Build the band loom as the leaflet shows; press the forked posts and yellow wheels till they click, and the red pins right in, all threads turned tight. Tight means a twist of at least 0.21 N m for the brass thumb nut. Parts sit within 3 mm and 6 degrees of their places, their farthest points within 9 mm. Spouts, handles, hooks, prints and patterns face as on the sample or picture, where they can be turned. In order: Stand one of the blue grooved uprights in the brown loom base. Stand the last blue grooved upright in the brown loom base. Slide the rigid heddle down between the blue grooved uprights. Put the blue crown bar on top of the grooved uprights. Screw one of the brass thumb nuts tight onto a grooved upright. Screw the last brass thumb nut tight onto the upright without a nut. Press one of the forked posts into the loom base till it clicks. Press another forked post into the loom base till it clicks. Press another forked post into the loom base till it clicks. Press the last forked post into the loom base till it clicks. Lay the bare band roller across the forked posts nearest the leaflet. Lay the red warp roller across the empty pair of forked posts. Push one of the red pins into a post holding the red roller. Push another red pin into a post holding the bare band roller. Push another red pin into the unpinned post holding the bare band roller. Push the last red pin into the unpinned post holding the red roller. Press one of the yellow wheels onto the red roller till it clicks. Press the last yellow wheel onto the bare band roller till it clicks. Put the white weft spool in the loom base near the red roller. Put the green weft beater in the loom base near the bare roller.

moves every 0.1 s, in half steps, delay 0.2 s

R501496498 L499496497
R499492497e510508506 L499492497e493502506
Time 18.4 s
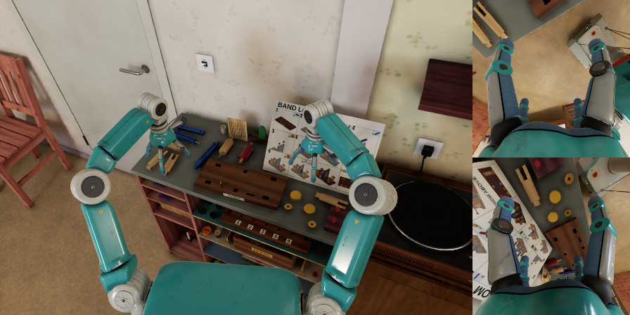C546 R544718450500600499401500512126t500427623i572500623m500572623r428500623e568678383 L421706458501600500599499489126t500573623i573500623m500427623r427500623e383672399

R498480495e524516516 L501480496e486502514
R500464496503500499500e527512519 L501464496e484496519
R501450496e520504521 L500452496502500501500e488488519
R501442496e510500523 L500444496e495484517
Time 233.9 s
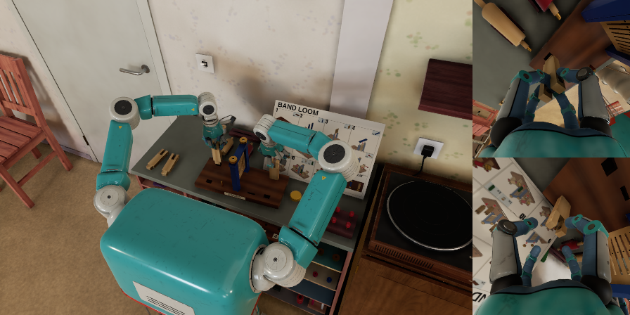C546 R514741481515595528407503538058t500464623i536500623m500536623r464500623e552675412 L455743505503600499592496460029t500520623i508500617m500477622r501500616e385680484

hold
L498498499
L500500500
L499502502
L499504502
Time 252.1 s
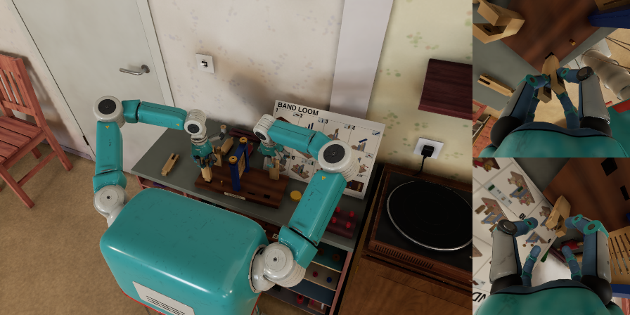C546 R514741481515595528407503538058t500464623i536500623m500536623r464500623e552675412 L446744482502600499594498466029t500520622i500500616m500478622r492500617e374676482

L501508498
L498506499
L498508499501500498500
L499512497
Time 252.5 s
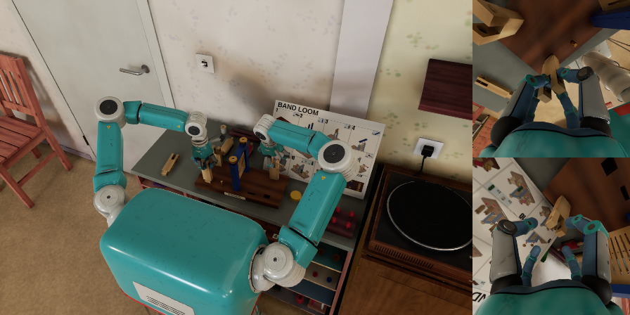C546 R514741481515595528407503538058t500464623i536500623m500536623r464500623e552675412 L446747482502600499594498467029t500520622i500500616m500478622r492500617e375677483

L499516497
L498518499
L498518499
L499518497
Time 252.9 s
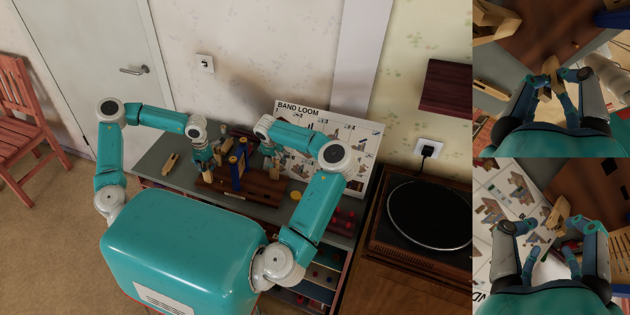C546 R514741481515595528407503538058t500464623i536500623m500536623r464500623e552675412 L446750482503600500594497467029t500520622i500500616m500478622r492500617e375679483

L499522497t500470479i475500475m500538474r525500478
L498526499t500468477i472500470m500541467r528500474
Lt500466473i470500464m500544461r530500468
L496518499
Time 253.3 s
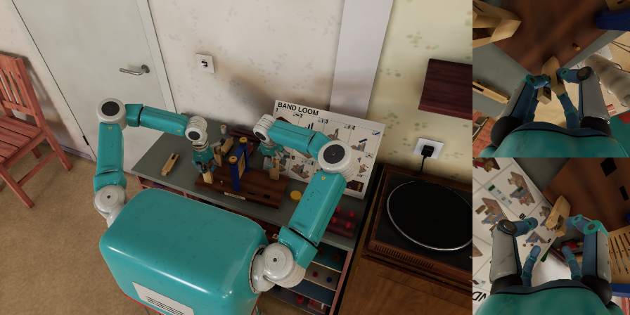C546 R514740481515595528407503538058t500464623i536500623m500536623r464500623e552675412 L446752482504600500594497467029t500520622i499500616m500477621r492500617e375680484

L496508499m500544462r530500469
L496498499t500467474
L496496499
hold
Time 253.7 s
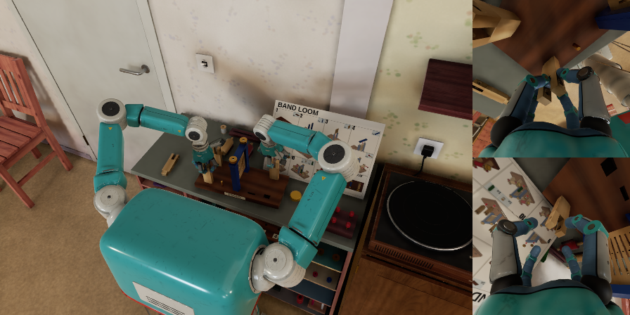C546 R514741481515595528407503538058t500464623i536500623m500536623r464500623e552675412 L446752482504600500594497467029t500520622i499500616m500478621r493500617e375680484

hold
hold
L499494497
L499490497
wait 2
L499494497t500472482i475500475m500537474r525500478
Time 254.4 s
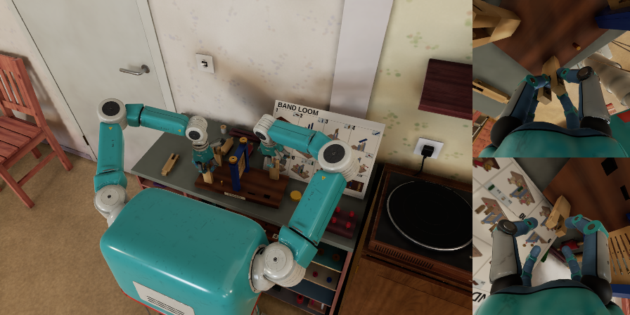C546 R514741482515595528407503538058t500464623i536500623m500536623r464500623e552675412 L446752482503600499594497467029t500520622i499500616m500478621r493500617e375680484

L498498499t500490495i490500493m500515494r510500494
Lt500501500i501500500m500500501r499500500
Lt500502500i502500500m500498500r499500500
L499498497t500502500i503500500m500497500r498500500
Lt500503500i503500500m500496500r497500500
Lt500513500i524500504m500486500r482500503
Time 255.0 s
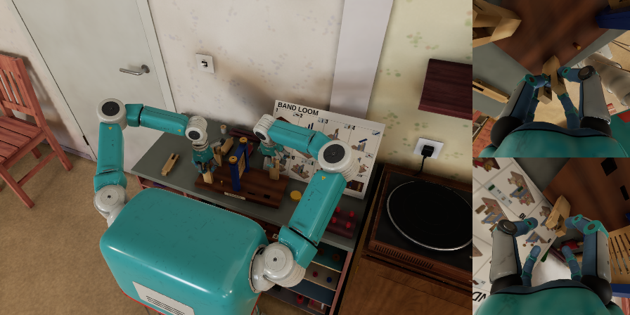C546 R514740481515595528407503538058t500464623i536500623m500536623r464500623e552675412 L446752482503600500594497467033t500523622i501500617m500476622r490500618e375680484

Lt500514501i531500506m500487501r479500505
Lt500509501i528500505m500492501r480500504
Lt500502500i519500503m500498501r487500502
L498494499t500503500i513500501m500497500r489500501e503492497
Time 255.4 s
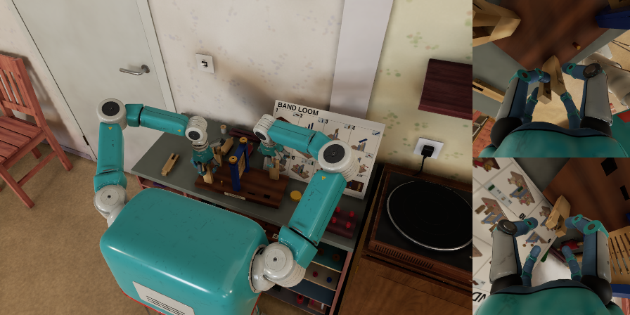C546 R514741481515595528407503538058t500464623i536500623m500536623r464500623e552675412 L446752482503600500594497467054t500533623i517500620m500466622r478500621e375680484

L499480497t500508500i513500501m500492500r487500501
L499464497
L497450501t500506500r493500500
L493440508i503500500
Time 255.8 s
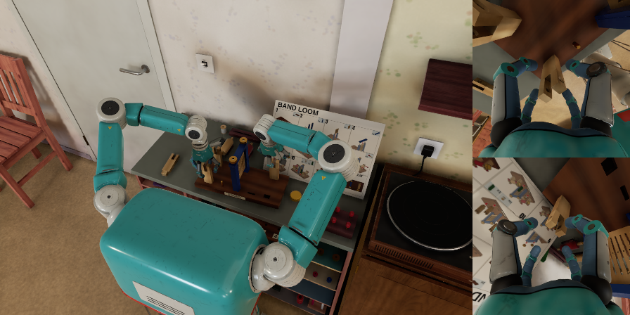C546 R514740481515595528407503538058t500464623i536500623m500536623r464500623e552675412 L446750482503600500594497467064t500539623i538500623m500461623r462500623e375678483

L478436517
L464438531
L447452548501498503500
L433474559
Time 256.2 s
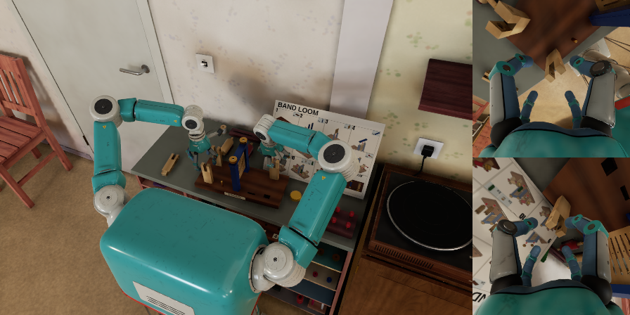C546 R514741481515595528407503538058t500464623i536500623m500536623r464500623e552675412 L444739484503600500594497467075t500545623i544500623m500456623r456500623e371674481

L423500568e441514487
L420524571e444520489
L422544570502498501500e452526492
L427560565e461530495
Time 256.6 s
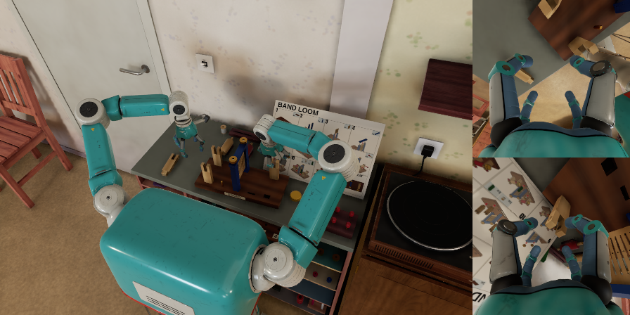C546 R514741481515595528407503538058t500464623i536500623m500536623r464500623e552675412 L430733497502600500595498468076t500545623i544500623m500456623r455500623e359675478

L431570561
L437576555502498501500
L446578549
L455572542
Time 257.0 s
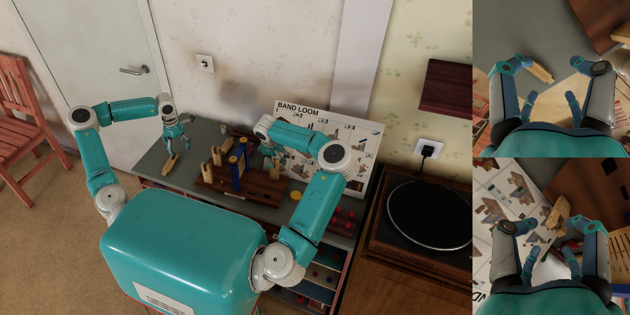C546 R514740481515595528407503538058t500464623i536500623m500536623r464500623e552675412 L413746511502600501595499468076t500545623i544500623m500456623r455500623e350681476

L464560531
L476542518502500501500
L491518507
hold
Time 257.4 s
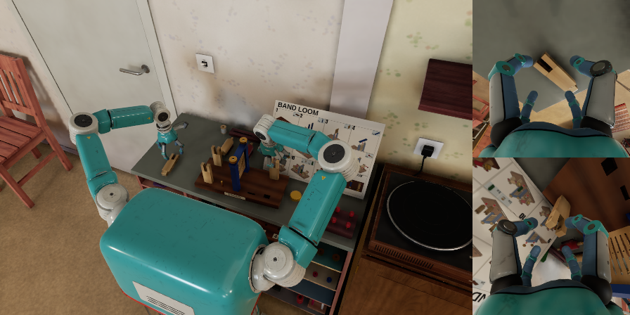C546 R514741481515595528407503538058t500464623i536500623m500536623r464500623e552675412 L403762521501600501595499469076t500545623i544500623m500456623r455500623e348689478

L501496498
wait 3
L501496498
hold
hold
Lt500495500i507500500m500504500r493500500
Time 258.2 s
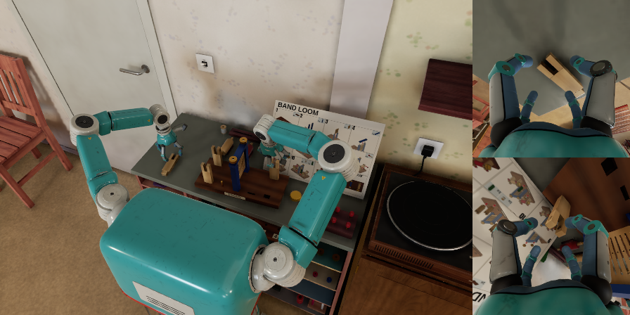C546 R514741481515595528407503538058t500464623i536500623m500536623r464500623e552675412 L401765522501600502595500469076t500545623i544500623m500456623r455500623e347690478

Lt500483500i509500500m500516500r488500501
Lt500484500r481500498
Lr477500495
Lr477500494
Lr479500492
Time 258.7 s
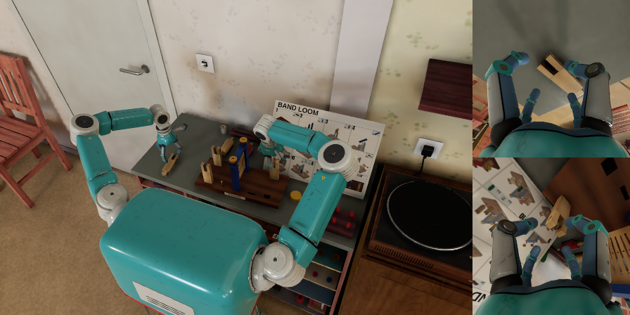C546 R514741481515595528407503538058t500464623i536500623m500536623r464500623e552675412 L402765522501600502595500469052t500532623i551500623m500466623r445500624e348690478

Lr484500493
Lr487500494
Lr491500496
Lr493500497
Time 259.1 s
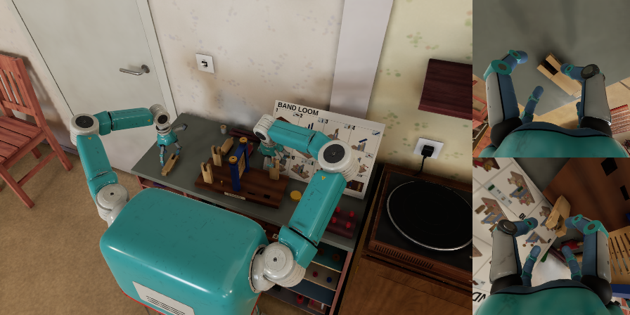C546 R514741481515595528407503538058t500464623i536500623m500536623r464500623e552675412 L402765522501600502595500469043t500528623i553500623m500472623r420500616e348690478

Lr493500496
Lr493500496
Lr499500499
L501504498r499500499
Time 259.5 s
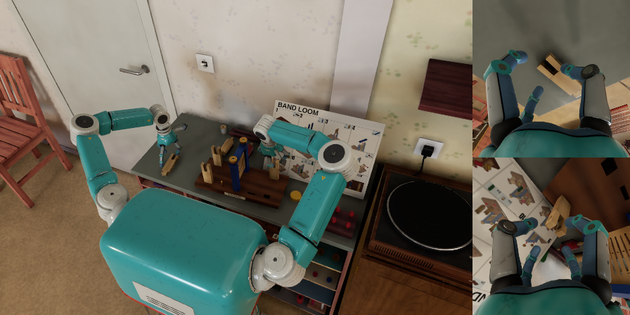C546 R514741481515595528407503538058t500464623i536500623m500536623r464500623e552675412 L402765522501600502595500469043t500528623i553500623m500472623r409500611e348690478

L501514496r499500499
L501524496r499500499
L501530496
L501528498
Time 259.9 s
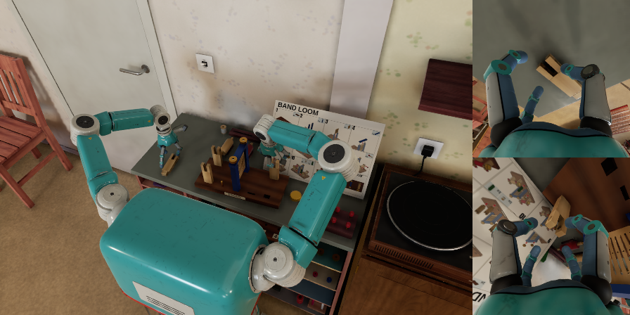C546 R514741481515595528407503538058t500464623i536500623m500536623r464500623e552675412 L402766522501600502595500469043t500528623i553500623m500472623r408500610e348691478

L499524497
L498512499r499500499
hold
hold
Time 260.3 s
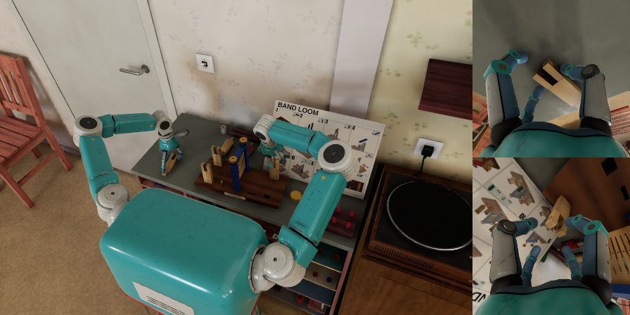C546 R514741481515595528407503538058t500464623i536500623m500536623r464500623e552675412 L402773521501600502595500469043t500528623i553500623m500472623r408500611e349693479

Lr499500499
Lt500499501m500501501
Lt500498501
Lt500498500m500503499r499500499
Lt500498500m500503499
Lt500498500m500503499
Lt500498500m500503499r499500499
Lt500498500m500503499
Lt500498500m500503499
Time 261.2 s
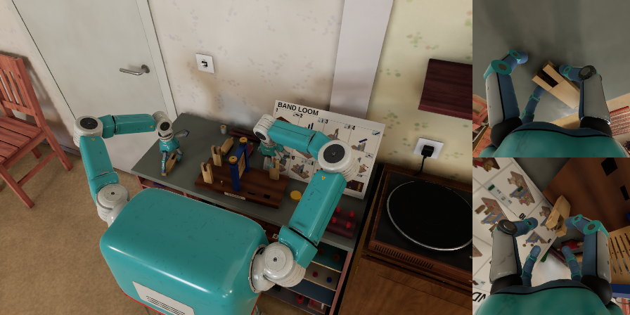C546 R514741481515595528407503538058t500464623i536500623m500536623r464500623e552675412 L402773522501600502595500469037t500525624i553500623m500475623r409500611e349694479

Lt500498500r499500499
Lm500503499
Lt500498500
Lr499500500
hold
L499494497
L499480493r498500499
L496460488e493476491
L493444480497500501500
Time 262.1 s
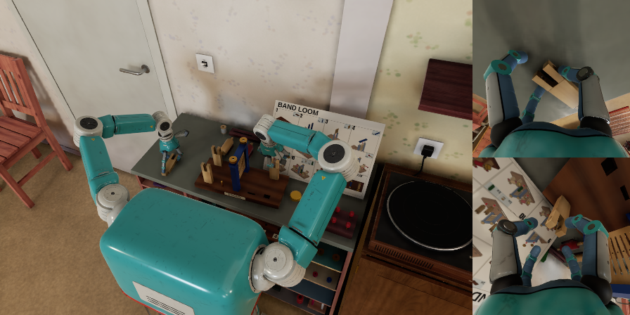C546 R514741481515595528407503538058t500464623i536500623m500536623r464500623e552675412 L402773521501600502595500469034t500524624i553500623m500477622r409500611e349693479

L490438472
L487440463
L484446455
L483458450497500501500
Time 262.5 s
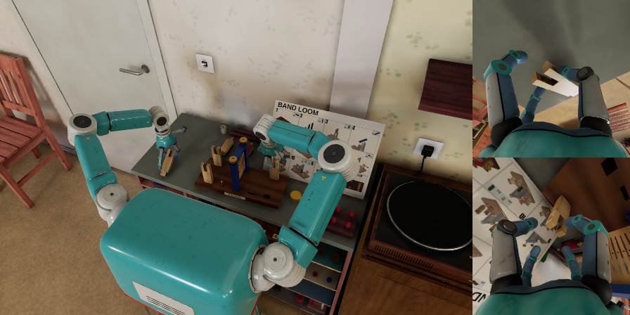C546 R514741481515595528407503538058t500464623i536500623m500536623r464500623e552675412 L401763518500600501595500469034t500524624i553500623m500477622r407500610e345688476

L483470450
L484480455
L486488460
L487492463497500501500
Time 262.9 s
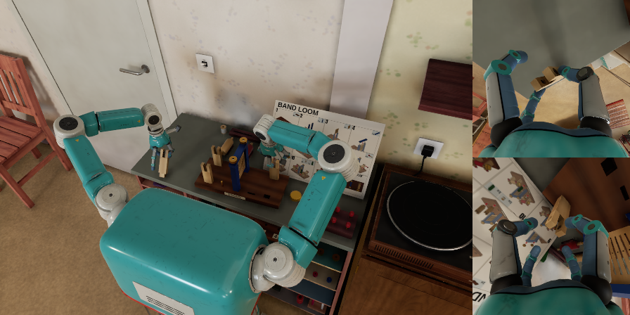C546 R514741481515595528407503538058t500464623i536500623m500536623r464500623e552675412 L397754507500600500595500469034t500524624i553500623m500477622r407500610e338684470

L488496465
L489498468
L491498475
L495498485
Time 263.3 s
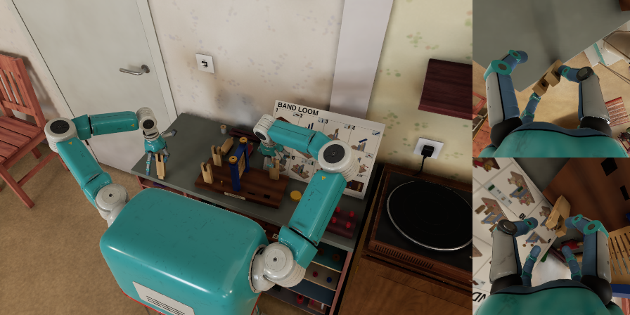C546 R514741481515595528407503538058t500464623i536500623m500536623r464500623e552675412 L395753500499600499595500469034t500524624i553500623m500477622r407500610e334684466

hold
hold
hold
hold
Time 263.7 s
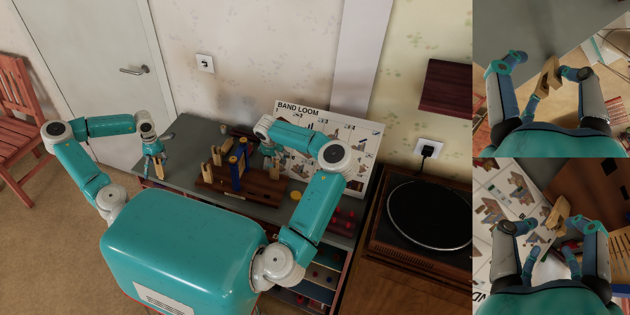C546 R514741481515595528407503538058t500464623i536500623m500536623r464500623e552675412 L394753496499600499595500469034t500524624i553500623m500477622r407500610e332684464

hold
L498500499
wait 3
Lt500497499i492500500m500497501r529500513
Li488500500r533500513
Lr530500510
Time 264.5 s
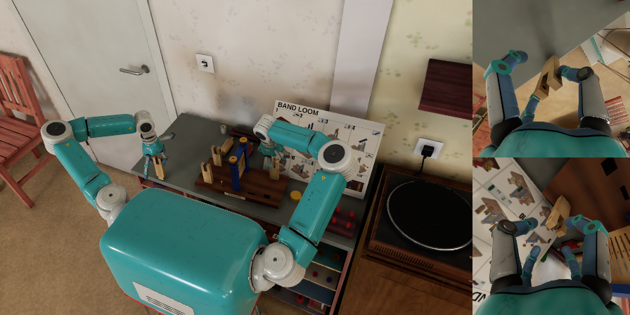C546 R514741481515595528407503538058t500464623i536500623m500536623r464500623e552675412 L394753496499600498595500469034t500524624i553500623m500477622r407500610e332684464

Li488500500r519500503
Li488500500r514500501
Li488500499r513500500
Li488500499r512500500
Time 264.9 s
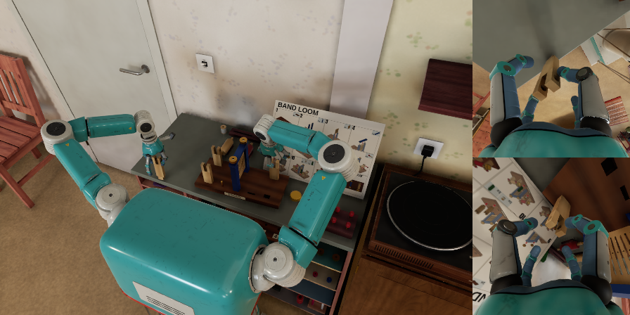C546 R514741481515595528407503538058t500464623i536500623m500536623r464500623e552675412 L394753496499600498595500469035t500521624i541500623m500473623r439500623e332684464

Li488500500r512500500
Li489500500r512500500
Li489500500r512500500
Li488500500r512500500
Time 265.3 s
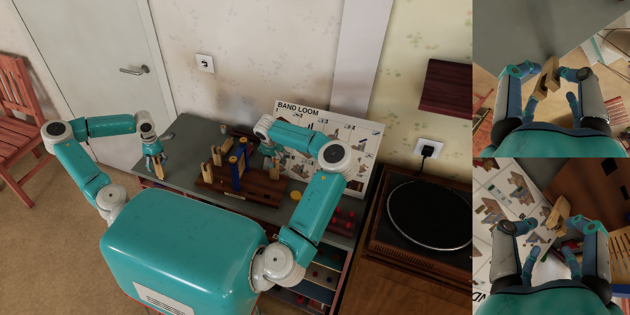C546 R514741481515595528407503538058t500464623i536500623m500536623r464500623e552675412 L394753496499600498595500469035t500521624i527500623m500473623r454500623e332684464

Li489500500r512500500
Li495500500r512500500
Li499500499r512500500
Lr512500500
